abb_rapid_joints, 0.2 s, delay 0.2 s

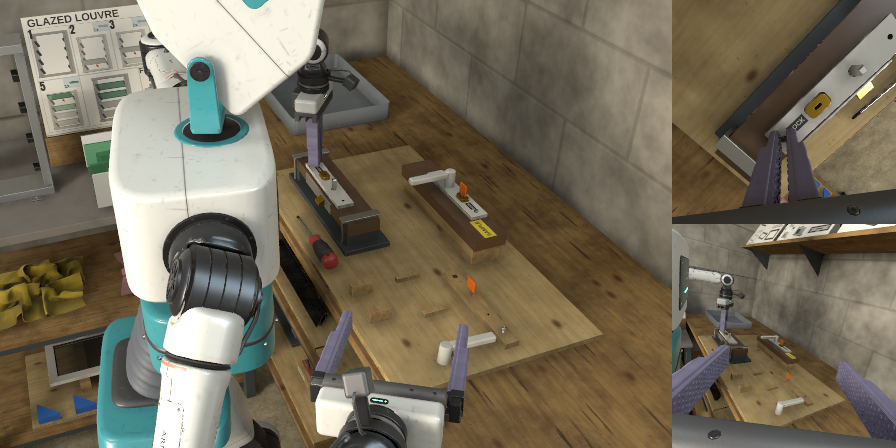R joints -23 34 67 125 -41 93 -48, 266 -304 311, 42 90 -7, 91 -42 5, 128. L joints 101 103 -98 115 89 -92 166, 300 506 102, 0 0 -100, -44 -90 0, 7. Torso joints 355. Base. Camera 48 -974 933, 16 81 -56, 98 -20 0
T_ROB_R: MoveAbsJ [-22.6,34.0,66.5,125.1,-41.2,92.9,-48.3], vmax, fine, tool0;
T_ROB_R: g_MoveTo 128.0;
T_ROB_L: MoveAbsJ [100.6,103.0,-98.4,114.7,88.6,-92.5,165.8], vmax, fine, tool0;
T_ROB_L: g_MoveTo 7.4;
Set_torso [354.6];
Set_base [0.0,0.0,0.0];

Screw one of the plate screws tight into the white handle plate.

T_ROB_R: MoveAbsJ [-22.6,33.9,66.5,125.0,-41.2,93.0,-48.4], vmax, fine, tool0;
T_ROB_L: MoveAbsJ [100.9,103.1,-98.7,115.0,88.6,-92.4,136.8], vmax, fine, tool0;
T_ROB_L: g_MoveTo 0.0;
Set_base [-0.1,0.0,0.0];
